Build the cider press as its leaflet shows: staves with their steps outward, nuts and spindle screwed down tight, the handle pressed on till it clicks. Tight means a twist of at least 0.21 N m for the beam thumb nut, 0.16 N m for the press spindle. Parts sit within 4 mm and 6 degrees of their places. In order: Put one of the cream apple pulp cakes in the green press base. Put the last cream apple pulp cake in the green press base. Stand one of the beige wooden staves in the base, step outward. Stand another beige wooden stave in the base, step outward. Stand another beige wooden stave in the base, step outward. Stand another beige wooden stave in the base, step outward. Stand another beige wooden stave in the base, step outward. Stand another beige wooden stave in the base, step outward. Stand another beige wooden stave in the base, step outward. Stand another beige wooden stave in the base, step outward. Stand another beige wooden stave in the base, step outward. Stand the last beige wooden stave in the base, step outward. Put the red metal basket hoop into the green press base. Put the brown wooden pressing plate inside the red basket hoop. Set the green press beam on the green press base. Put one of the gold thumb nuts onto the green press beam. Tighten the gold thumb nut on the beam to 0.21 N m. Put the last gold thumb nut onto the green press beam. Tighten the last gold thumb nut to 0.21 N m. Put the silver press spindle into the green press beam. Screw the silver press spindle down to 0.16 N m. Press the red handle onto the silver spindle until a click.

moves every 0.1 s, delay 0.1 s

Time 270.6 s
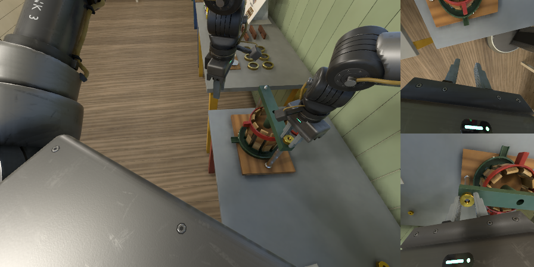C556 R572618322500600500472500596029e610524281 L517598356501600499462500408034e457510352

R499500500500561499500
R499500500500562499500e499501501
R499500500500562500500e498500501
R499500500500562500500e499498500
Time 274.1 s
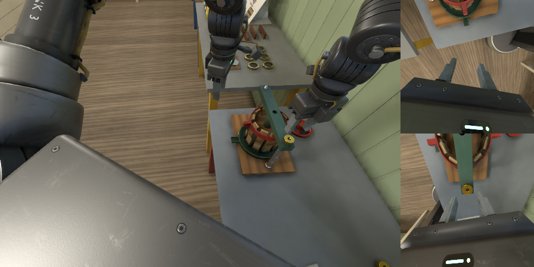C556 R572603322500600500598500518046e609513277 L517597356501600499462500408050e458510352

hold
hold
B500500496
B500500489
B500500480
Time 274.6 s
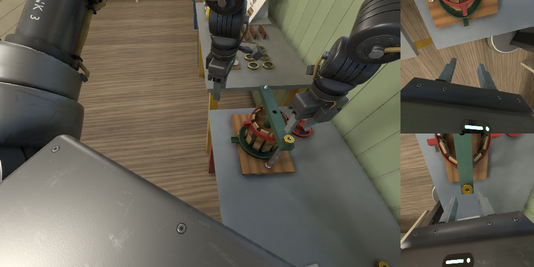C556 R572603322500600500598500518046e609513276 L518597356501600499462500408050e459510352

R502500499 B500500472
L502500499 B500500463
B500500455
R501500499500501500500 B500500448
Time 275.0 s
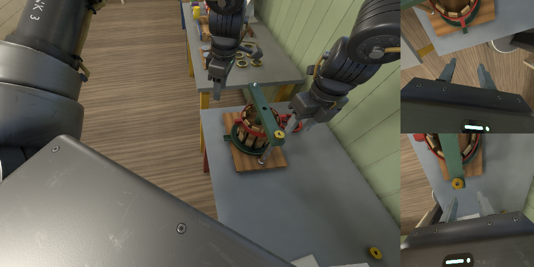C556 R572603322500600500598500518046e610513275 L518598356501600499462500408050e460510352

L501499500 B500500441
B500500435
B500500429
R501500499 L501500499 B500500424
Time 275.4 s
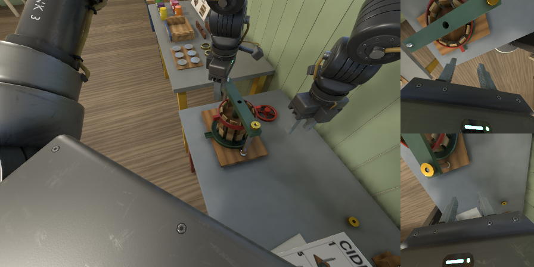C556 R573603322500600500598500518046e609513277 L518597356501600499462500408050e458510351

B500500421
B500500418
B500500415
R500499499 B500500413
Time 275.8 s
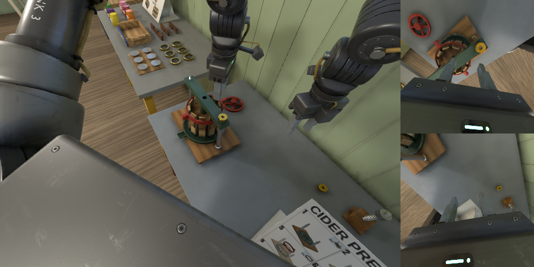C556 R573603322500600500598500518046e611513273 L518597356501600499462500408050e463510353

B500500414
B500500414
B500500414
B500500417
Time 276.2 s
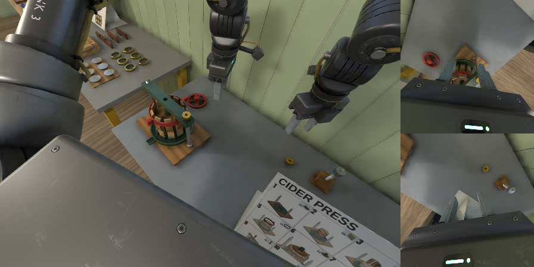C556 R573603322500600500598500518046e609513277 L518598356501600499462500408050e458510351

B500500420
B500500423
B500500429
R499500500 B500500435
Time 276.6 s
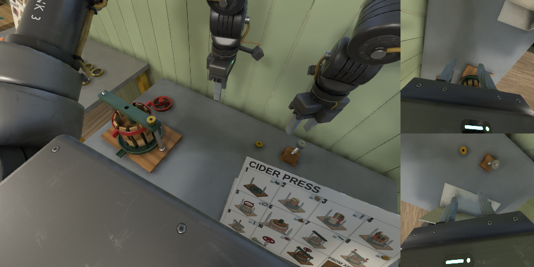C556 R573603322500600500598500518046e609513277 L518597356501600499462500408050e458510352

B500500440
B500500447
B500500455
R499500500 L499500500 B500500463
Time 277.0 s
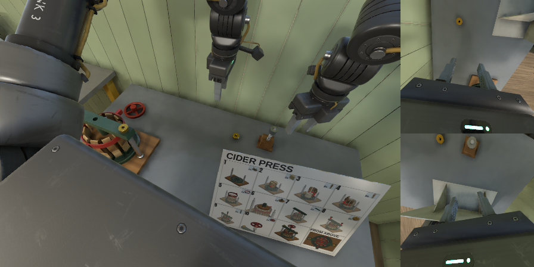C556 R573603322500600500598500518046e609513277 L518597356501600499462500408050e458510352

B500500471
L498500500 B500500479
B500500487
R498499501 L498500500
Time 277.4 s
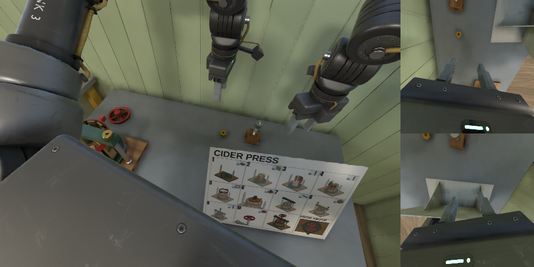C556 R572603322500600500598500518046e609513277 L518597356501600499462500408050e458510352

hold
hold
R500500500
hold
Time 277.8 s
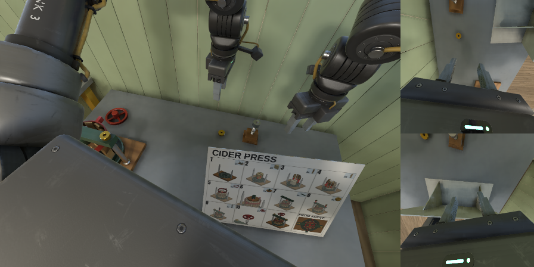C556 R572603322500600500598500517046e609513277 L518598356501600499462500408050e458510352

hold
L506521504500493500500
L511543508500486500500
L514559511499482501500
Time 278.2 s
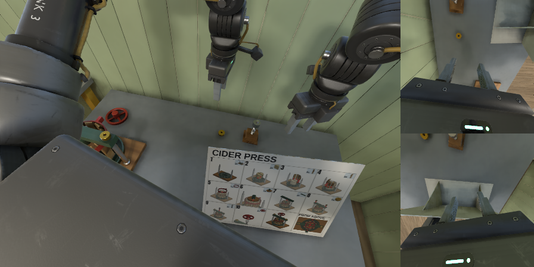C556 R572603322500600500598500517046e609513277 L518599357501600500464500407050e458512352

L516560513500481501500
R500500500 L515560512500481500500e522542508
L514559510501481500500
L513558509501481500500
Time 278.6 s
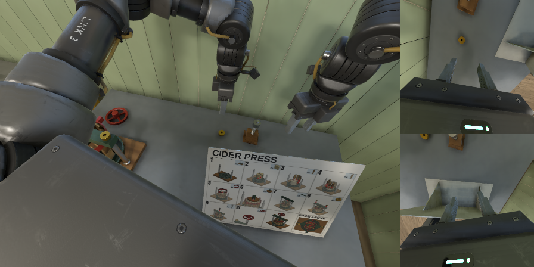C556 R572603322500600500598500517046e609513277 L524622361500600498487498401050e467528356

L513560509501481500500
L513560510501481500500
L512557509501483500500e521543497
L508538506501488500500
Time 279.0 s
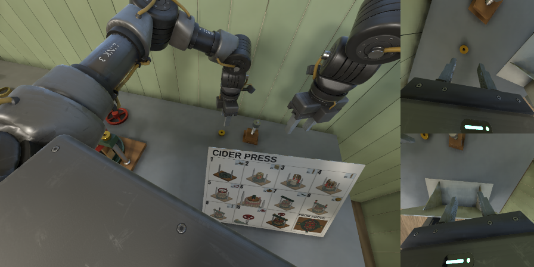C556 R572603322500600500598500518046e609513277 L529644365500600499512499401050e476546357

L503517502
hold
hold
hold
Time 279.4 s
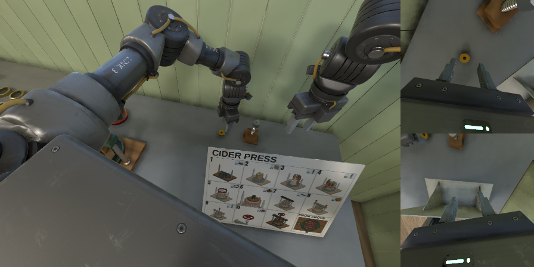C556 R572603322500600500598500518046e609513277 L530654366500600500523500403050e479553356

L496515502
L491530503501500499500
L490538503
L495533502
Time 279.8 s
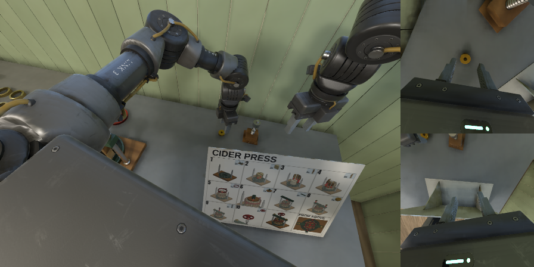C556 R572603322500600500598500517046e609513277 L528661367500600500523500403050e477559356

L498526501
L500519499
L500511499
hold
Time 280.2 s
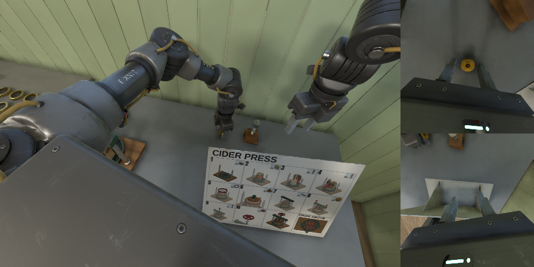C556 R572603322500600500598500518046e609513277 L528670367501600500522500403050e479565355

hold
hold
hold
L500499500500500500460
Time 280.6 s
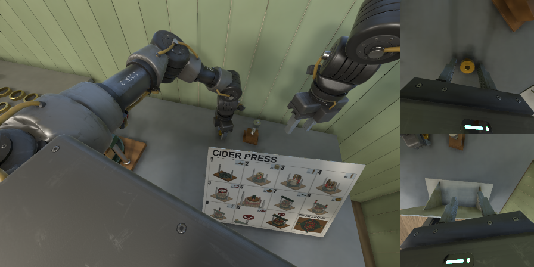C556 R572603322500600500598500518046e609513277 L528671367501600500522500403050e479566355

L500499500500500500460
L500500500500500500460
L500500500500500500462
hold
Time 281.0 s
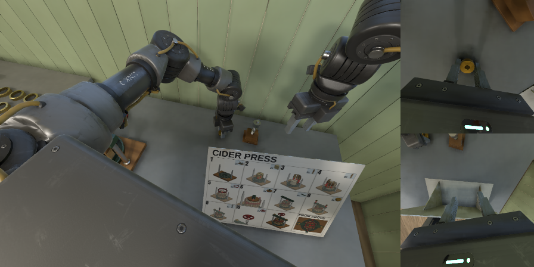C556 R572603322500600500598500518046e609513277 L528671367501600500522500403031e479566355

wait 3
L496482500500498500500
L489466500500495499500e482473510
L472457501499489498500e460466515
L454462500498482497500e441471516
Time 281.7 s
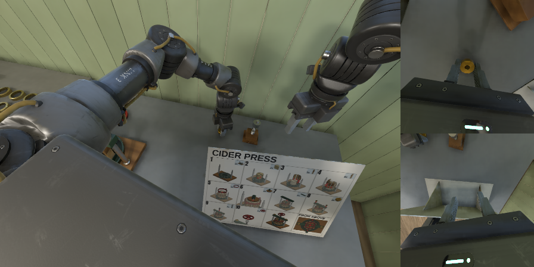C556 R572603322500600500598500518046e609513277 L526666367501600501525501403030e476561356

L441470500498479496500
L436476500498478496500
L434479499498479496500
L435480499498479496500
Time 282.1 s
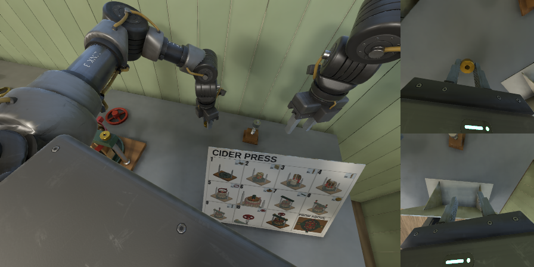C556 R572602322500600500598500518046e609513277 L507653367506600500548497412030e451552362

Re500499500 L435480498499479497500e423488489
L435480498499479497500e426489483
L434481498499480496500e425490476
L435481497499480496500
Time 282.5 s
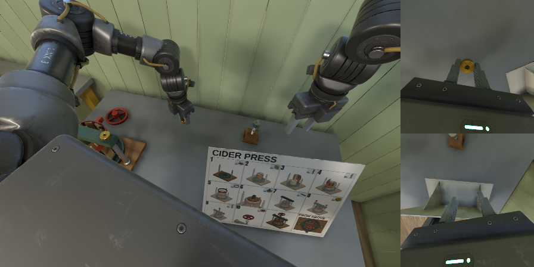C556 R572603322500600500598500518046e609513277 L482646367511599501570493429030e421548358

L435480497499480496500
L436480496500479496500
L436480496500479496500
L436479495501479497500
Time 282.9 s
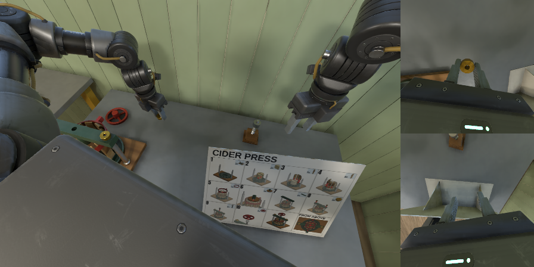C556 R572602322500600500598500518046e609513277 L457638366516599504586488450030e393547345

L435479494500479497500
L436479493500479497500
L436478492500479498500
L439477491500479500500
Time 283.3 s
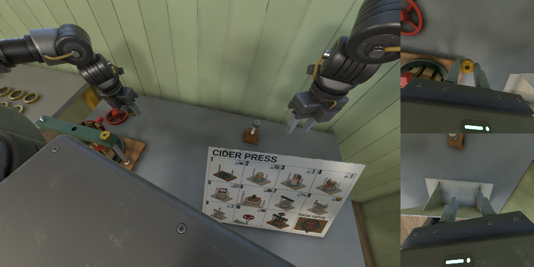C556 R572602322500600500598500518046e609513277 L430629364520598510596483479030e367552319

L449480491499482501500
L460484493498486501500e486503473
Re500499500 L468487494498489501500e490492480
Re500500500 L468486494498489502500e491484481
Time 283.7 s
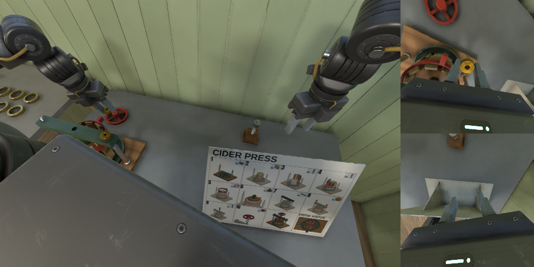C556 R572602322500600500598500517046e609513277 L412623361517598513598483499030e361556308

Re500502500 L463484491497487502500e491479479
L459481490497485502500e493475477
L455479488496483503500e494469477
L449477486495480504500e496465477
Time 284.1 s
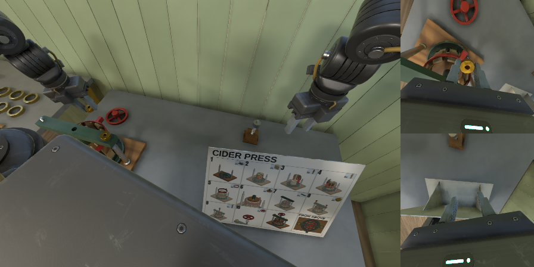C556 R572603322500600500598500518046e609513277 L398617358513598512598485516030e357548299

L442476483493477505500e498459476
L437479481492473506500e502454479
L440487482492473506500e507454488
L456503487494479505500e507467496
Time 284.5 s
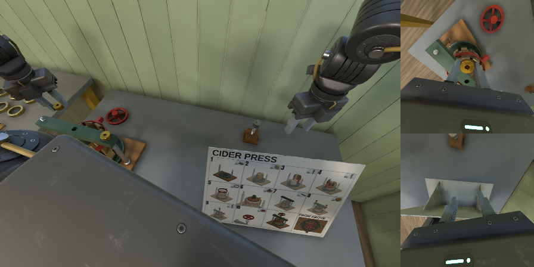C556 R572603322500600500598500517046e609513277 L374608351504600505587494549030e357529290

L475514493497488503500e505483501
L490514497e502494501
hold
L500500499500500500500
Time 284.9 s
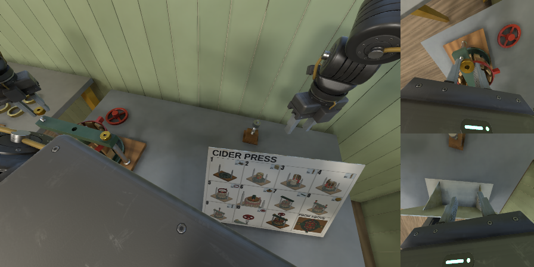C556 R572603322500600500598500518046e609513277 L365611348500600501578500562030e358525290

L501499499
hold
hold
hold
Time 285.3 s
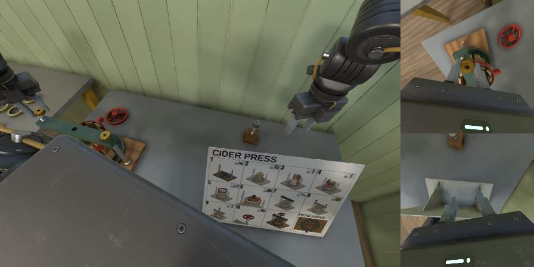C556 R572603322500600500598500518046e609513277 L365612348500600501578500562030e358524290

L501500501
hold
hold
hold
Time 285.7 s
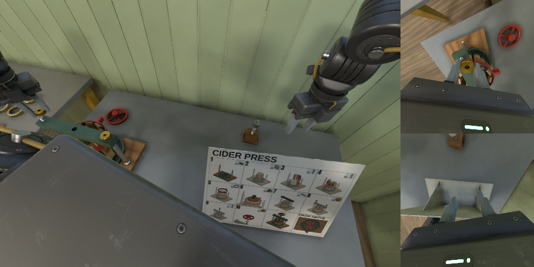C556 R572603322500600500598500518046e609513277 L365612349500600501578500562030e358525290

L498502497
L495503494e502493498
L493504492e503489497
L494504492499500500500e503490498
L497504495
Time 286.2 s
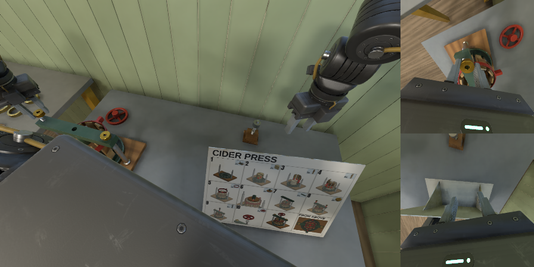C556 R572603322500600500598500518046e609513277 L364613347500600501578500562030e359523289

L499505498
L499507500
L500508500
L500506500
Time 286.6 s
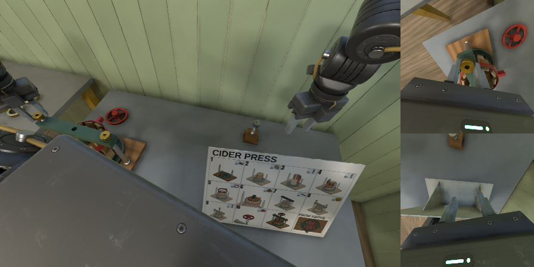C556 R572602322500600500598500518046e609513277 L363615346500600500578500562030e359522289

hold
hold
hold
L501501499500521500500
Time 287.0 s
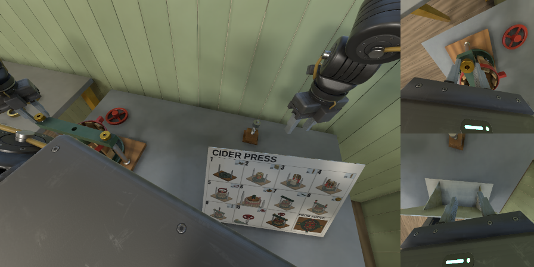C556 R572603322500600500598500518046e609513277 L362616346500600500578500562030e359523290

L501501499500543500500
L501501499500558500500
L501501499500561500500
L501501499500560500500
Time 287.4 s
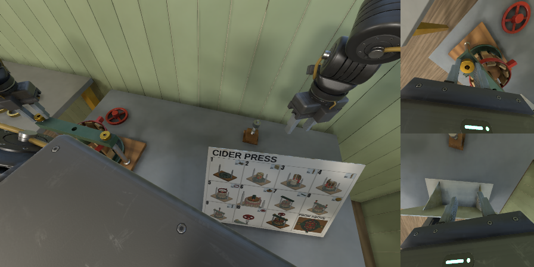C556 R572603322500600500598500517046e609513277 L362616346500600501599500513030e360519290

L501501499500560500500
L501501499500561500500
L501501499500561500500
L501501499500560500500
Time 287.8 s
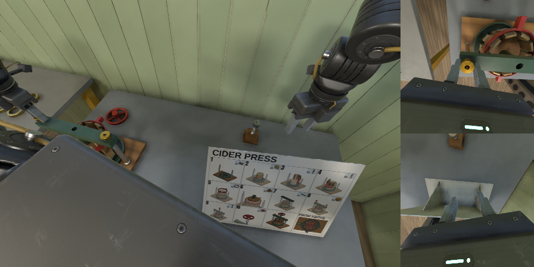C556 R572603322500600500598500518046e609513277 L362616346500600501580500440030e362516291

L501501499500560500500
L501501499500560500500
L501501499500561500500
L501501499500561500500
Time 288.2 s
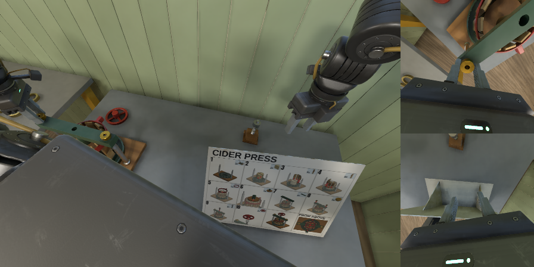C556 R572602322500600500598500518046e609513277 L363616346501600500525500403030e363513293

L501501499500561500500
L501501499500560500500
L501501499500560500500
L501501499500560500500
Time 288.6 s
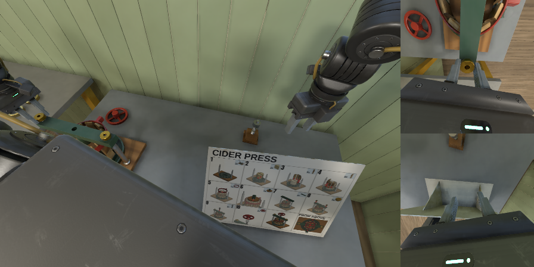C556 R572602322500600500598500518046e609513277 L362616346501600500440500420030e367508296

L501501499500561500500
L501501499500560500500
L500501499500561500500
L500501499500560500500
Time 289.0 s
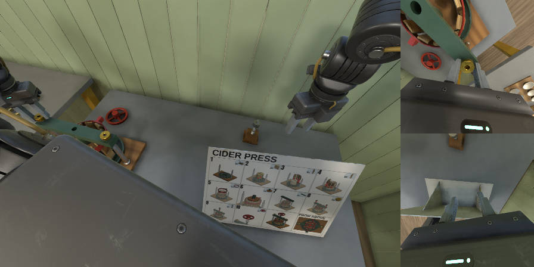C556 R572602322500600500598500518046e609513277 L362616346500600499401500485030e370504299

L500501499500560500500
L500500499500560500500
L500500499499561500500
L500500499499560500500
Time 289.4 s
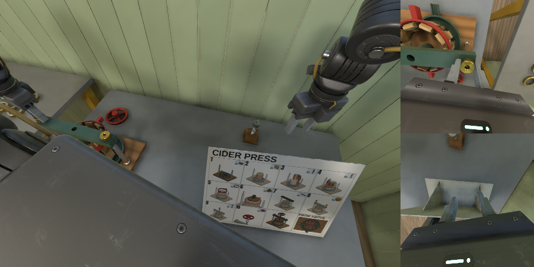C556 R572602322500600500598500518046e609513277 L362616346500600500414500551030e373502301

L500500499500559500500
L500500499500560500500
L500500499500556500500
L500500499500538500500
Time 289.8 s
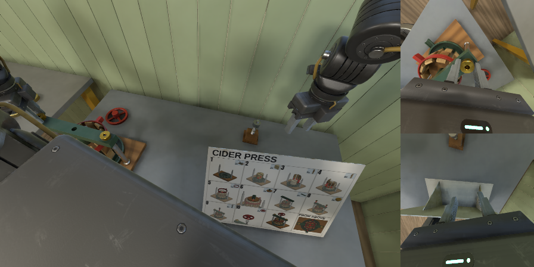C556 R572602322500600500598500518046e609513277 L362616346499600500476500597030e377499305

hold
L500500499500504500500
hold
hold
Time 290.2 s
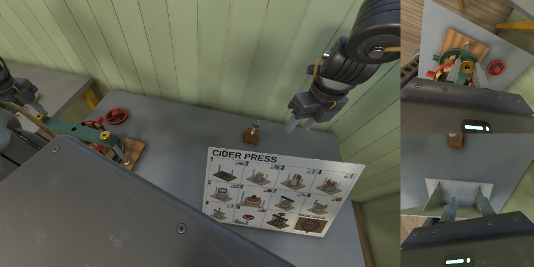C556 R572602322500600500598500518046e609513277 L362616346499600500509500600030e379497307

hold
L500500499500500500515
L500500499500500500509
hold
hold
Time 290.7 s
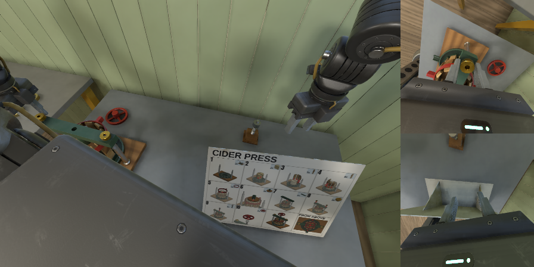C556 R572602322500600500598500518046e609513277 L362616346499600500510500600040e379497307

L501500500500488500500
L501500500500467500500
L500500500500449500500
L500500500500442500500
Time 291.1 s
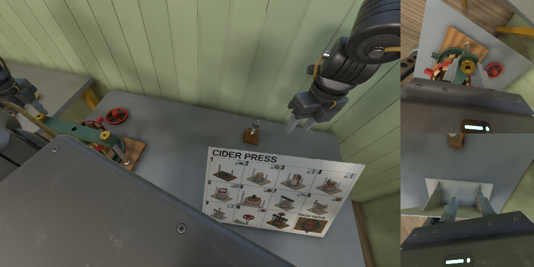C556 R572603322500600500598500517046e609513277 L363617346499600500492500600039e378498306

L500500500500440500500
L501500500500440500500
L500500500500440500500
L500500500500440500500
